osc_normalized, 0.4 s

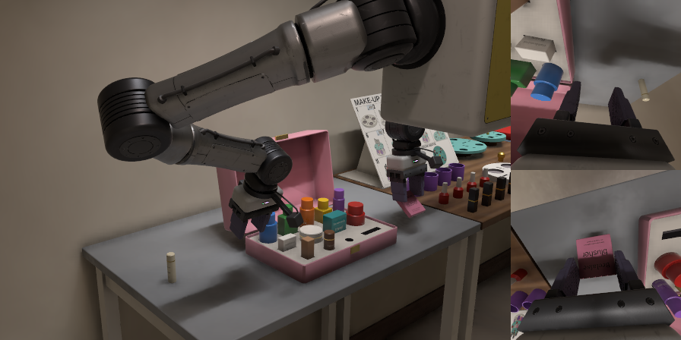R 300 -259 98, -13 -1 -99, 3 100 -2, 57. L 373 202 113, 39 0 -92, 2 100 0, 47. Base. Camera -498 897 580, 74 -61 -29, -64 -77 -1

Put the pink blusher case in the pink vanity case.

[-0.100, 0.617, 0.118, -0.009, -0.892, 0.038, -0.04, 0.318, 0.596, -0.030, 0.005, 0.417, 0.023, 0.28, 0.000, 0.000, 0.000]
